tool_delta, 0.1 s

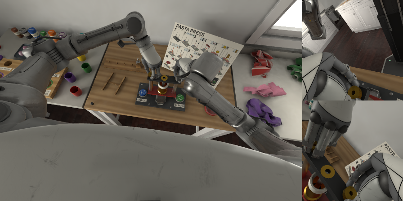R 138 531 364, -1 100 -1, -22 0 98, 21, tips 16 32 134, 26 70 135, 7 70 135, -11 47 60. L -2 531 387, 0 100 1, -67 -1 74, 21, tips 16 -32 134, 26 -69 135, 7 -70 135, -11 -47 60. Base. Head 9 66. Camera 1581, 0 91 41, 100 0 0

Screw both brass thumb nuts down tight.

R501501500499499510501t500500501i500501501m500500500r501500500 L500500500501501509501t500501500i500500500m500499500r500501500 B500500500
